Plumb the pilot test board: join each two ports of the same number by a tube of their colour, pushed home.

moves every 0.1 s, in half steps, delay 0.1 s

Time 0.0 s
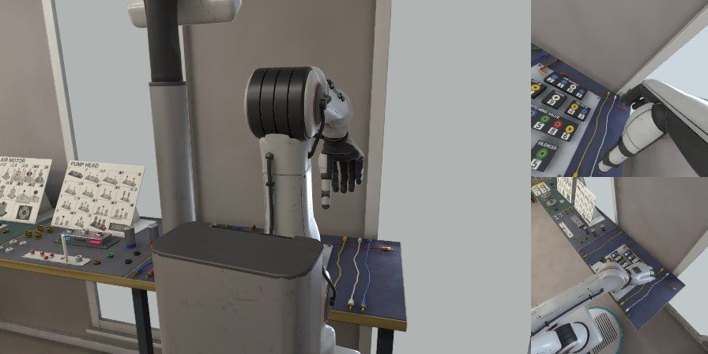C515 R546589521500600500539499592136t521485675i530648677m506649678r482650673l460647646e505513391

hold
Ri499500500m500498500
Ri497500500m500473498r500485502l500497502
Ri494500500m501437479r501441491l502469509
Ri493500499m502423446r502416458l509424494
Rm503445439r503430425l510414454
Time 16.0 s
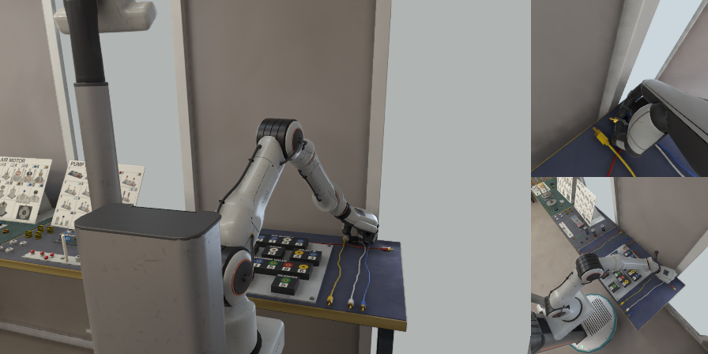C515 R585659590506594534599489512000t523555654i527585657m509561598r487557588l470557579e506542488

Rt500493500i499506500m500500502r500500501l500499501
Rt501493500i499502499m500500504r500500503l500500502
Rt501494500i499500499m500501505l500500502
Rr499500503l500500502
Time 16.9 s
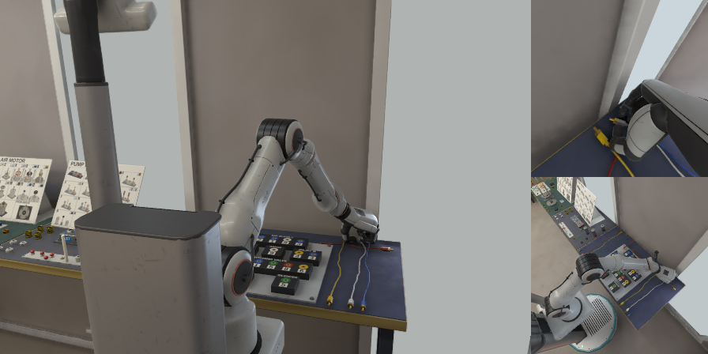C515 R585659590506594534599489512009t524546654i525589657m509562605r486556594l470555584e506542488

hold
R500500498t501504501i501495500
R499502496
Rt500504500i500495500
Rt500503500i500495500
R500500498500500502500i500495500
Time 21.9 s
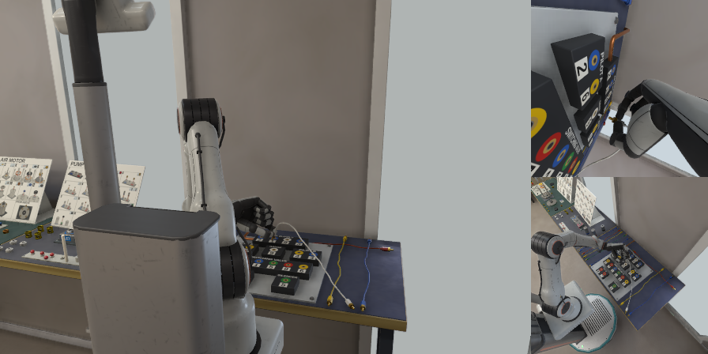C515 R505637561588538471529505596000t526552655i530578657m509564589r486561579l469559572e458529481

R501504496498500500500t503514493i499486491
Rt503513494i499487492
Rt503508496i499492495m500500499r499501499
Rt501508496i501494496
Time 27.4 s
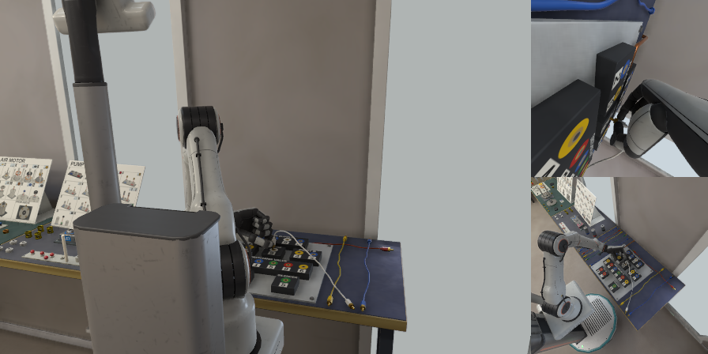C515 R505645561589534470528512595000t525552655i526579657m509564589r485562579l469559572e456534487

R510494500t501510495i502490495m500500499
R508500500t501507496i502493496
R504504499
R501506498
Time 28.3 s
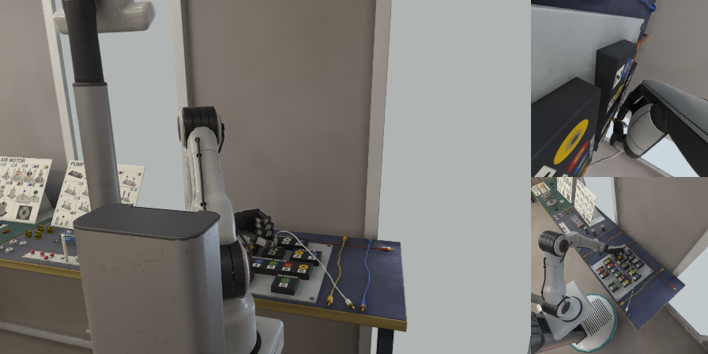C515 R506646561589534470528512595000t525552655i527579657m509564589r485562579l469559572e457534488

Rt500509495i501491495
Rt500511495i501490494
Rt501513494i502488493
Rt502514493i503487492
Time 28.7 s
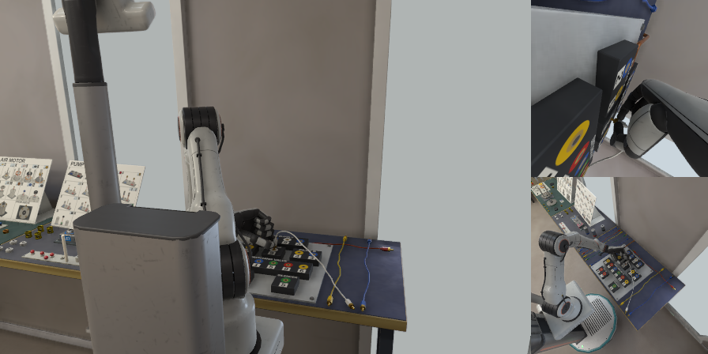C515 R506646561589534470528513595000t525552655i526579657m509564589r485562579l469559572e457534488

Rt502516492i503485491r500499500l501500501
R501500496t503525486i504477485m500499501r500499501
R501502494t505533479i506470477
R503506493i507469477
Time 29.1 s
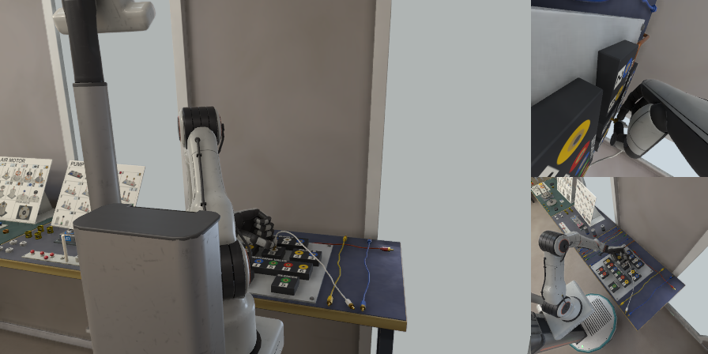C515 R506646561589534470528512595000t525552655i526578657m509564589r485561580l469559572e457534488

R503510493t505534478m500501500
R502514491r500501499
R502514489
R502512491
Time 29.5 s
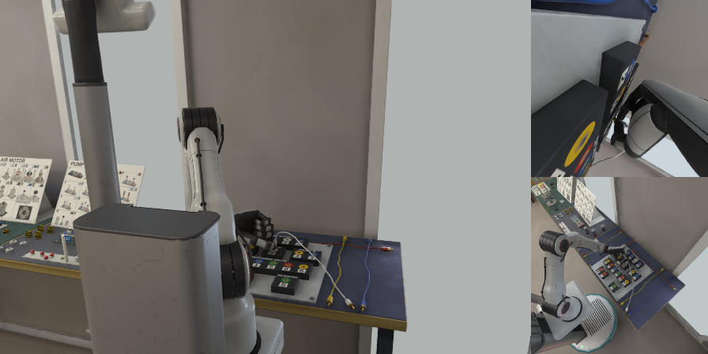C515 R506647561589534470528512595000t524553655i526579657m509564590r486561580l469559572e457534488

hold
R504510491
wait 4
R503504495t504524486i505476485
R501498498t501507497i501492497
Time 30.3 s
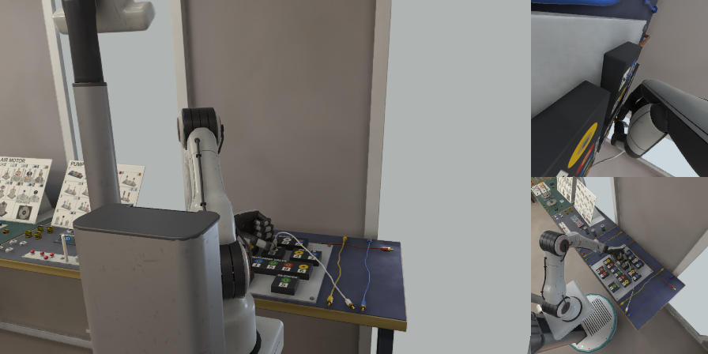C515 R506648561589534470528512595000t524553655i526579657m509564590r486561580l469559572e456535488

R501498498t500499500i500501500
R501496498500500502500t500499500i500502500
R503490495507500513500t500498500i500503500
R507484494514502525500t500497500i500503500
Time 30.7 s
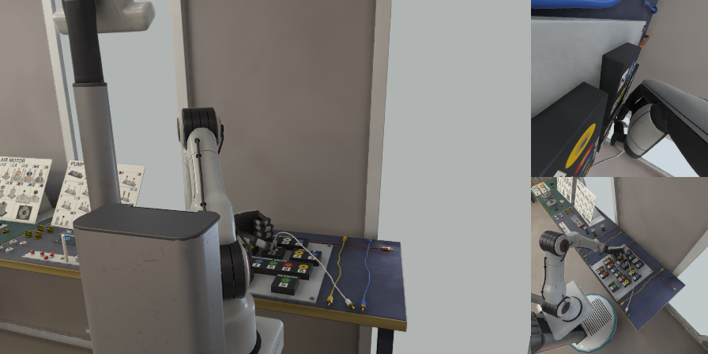C515 R505648561589535470528512595000t524552655i526580657m509564590r486561580l469559572e457534488

R507480494518502533500t500493500i499507500m500499503r500499502l500499502
R507478496518502535500i499507499m500499508r500497505l501497504
R505476495518502535500t500497499i499505499m499499508r500497509l501496506
R505476495520504534500i500501500m499500509r500499506l501498507
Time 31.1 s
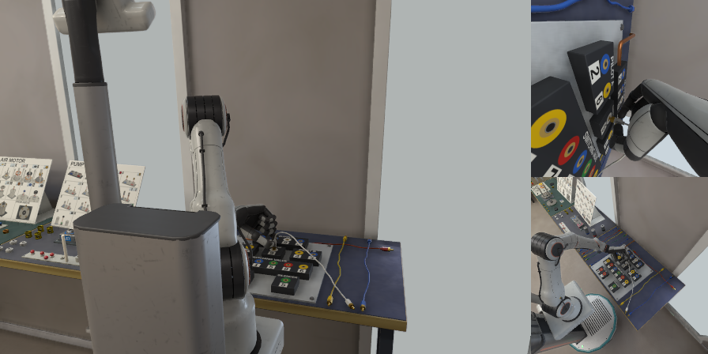C515 R506645561579556474527507596008t524546655i525587657m509563593r486560582l469558574e462526478

R505478495517502529500i500499500m500500503r500500505
R505482495513502522500m500500503r500500503l501500505
R503488495508502515500m500500503r500500503l501500503
R503492497504500507500r500500503l501500503
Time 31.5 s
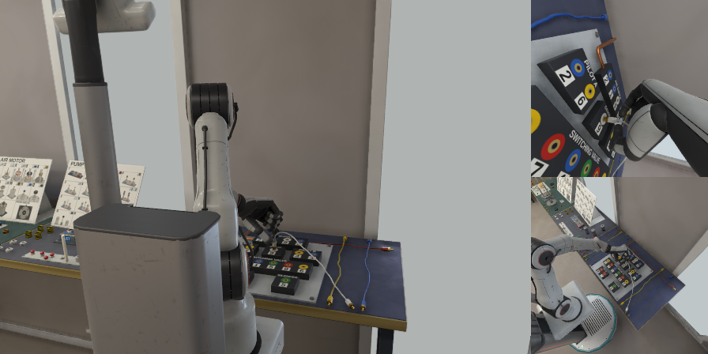C515 R506642560565574481528501596009t524546654i525588657m509563600r486559590l469556582e467519466

Rm500500503r500499502
Rm500500502
Rm500499502r500499501
hold
Rt500502501i500497500
R502496500t500504501i500495500
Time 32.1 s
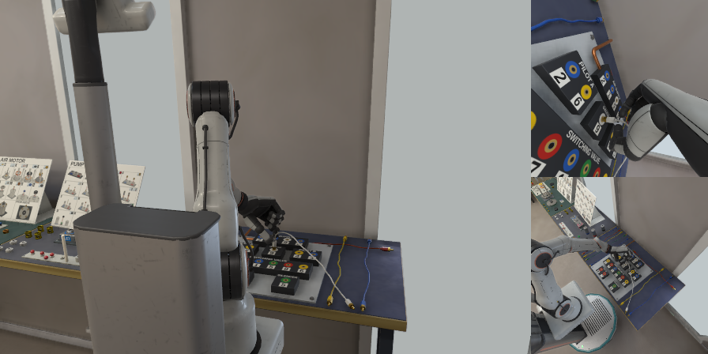C515 R506642560562576482528500596008t524546654i525588657m509562605r486557593l470556585e468518464

Rt500504500
Rt500504500i500495500
Rt500503500i500495500
R501502498t500503500i501495500
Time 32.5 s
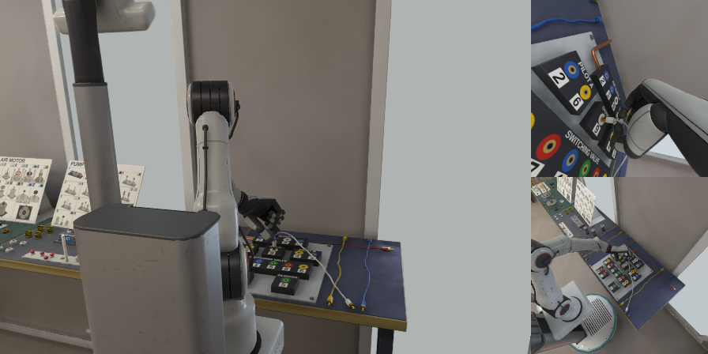C515 R506641561562576482528500596001t524550655i525583657m509561605r486557593l470556585e468518464

R500506498t500503500i501494500
R500508498t500504500i501494500
R499508496t500504500i500494500
R499508494t500504500i500495499
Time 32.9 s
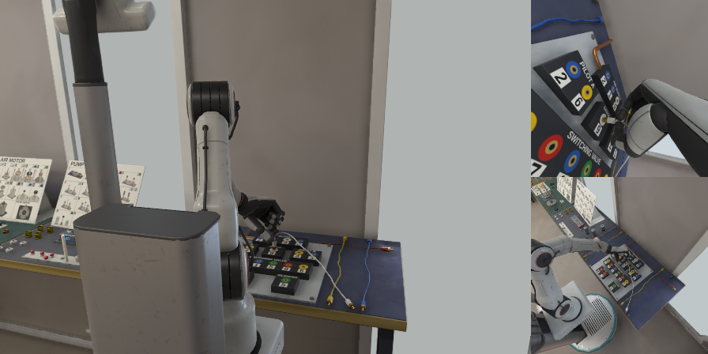C515 R506642561562576482528500596000t524554655i526577657m509561605r486557593l470556585e468519465

R498512492t501505500i501495499
R500516492i501495498
R502522489t500500499i501495499
R502526489t501506496i501494497l500500499
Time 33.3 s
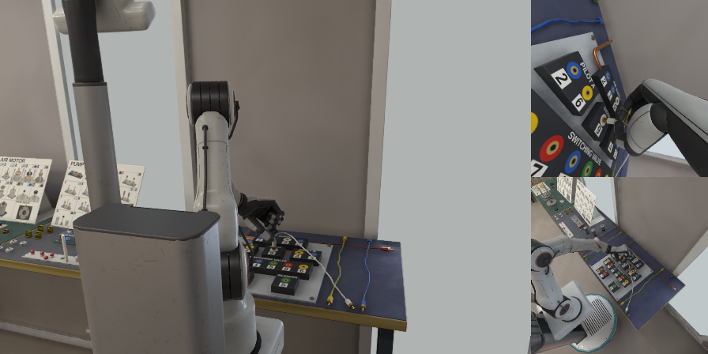C515 R506642561562576483527499596000t524556656i526576657m509561605r486557593l470556585e468519465

R504528489t503519489i503483490m500501497r500500497l500500497
R504528491t505531481i506474481m500500495r500500496l501500496
R503528487t506534479i507471479r500500496l501501496
R503528487i506471479m500500495r500500496l501501496
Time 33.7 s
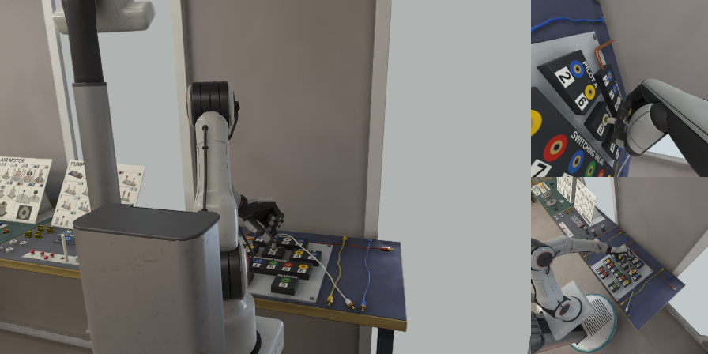C515 R506644560562576483527499596000t525557654i527574655m509562602r486557591l470556582e468519466

R504528489498502500500i507471480m500500496r500500496l501501496
Rm500500496r500501496
Rm500500496r500501496l500501497
R504526491t506531480
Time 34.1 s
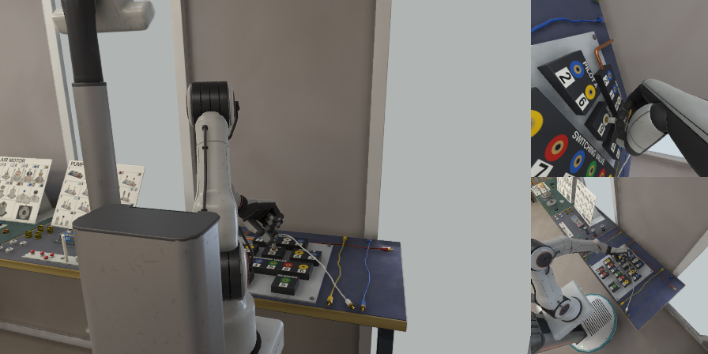C515 R506644560562577484528498596000t524558654i527574655m509562597r486557586l470557577e468519466

R504518493t504521486i504480487m500500501r499500500l501500500
R503508495t501502496i500499497m500498505r500499503l500499502
R501502496t500487502i498514502m499500510r500499509l501498508
R500492498t500485502i498516502
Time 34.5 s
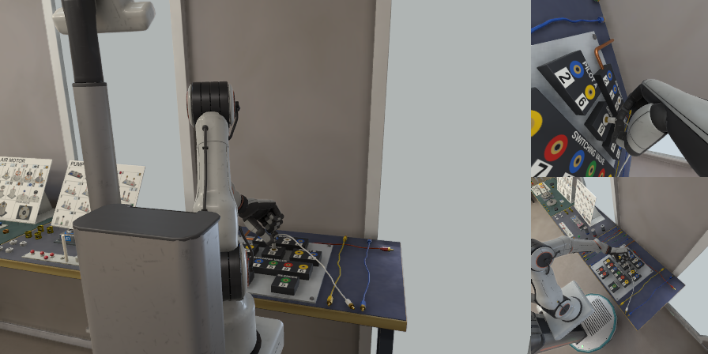C515 R506644560561577483528499596000t524557653i527575654m509561596r486557585l470557577e468519465

R491474504502496500500t500484503i498516503r499501505l500499505
R483458508506490501500t500494500i499507501m500500502r500500502l500500502
R490448509513480501500t500500499i500500501
R504448507516470500500t500502500i500498500m500500501r500500501
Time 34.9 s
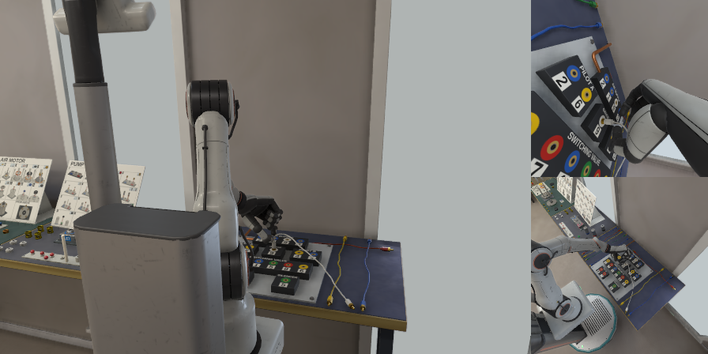C515 R504639561562577486525498597014t524541655i525592656m509562604r486557593l470555584e468517462

R516454507516466500500i500498500
R519462504515466503500
R519472504513468503500
R517478502511470502500
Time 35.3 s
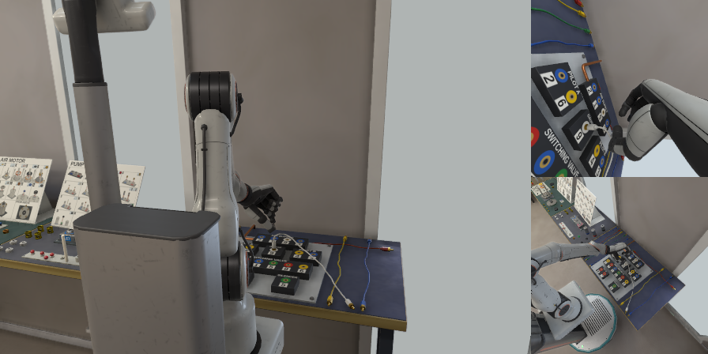C515 R506629565563577510501486599011t524543655i525591657m509561605r486557594l470555584e471513447

R515484503508472498500
R513486501506476499500
R511490502504478499500
R509492502503478497500
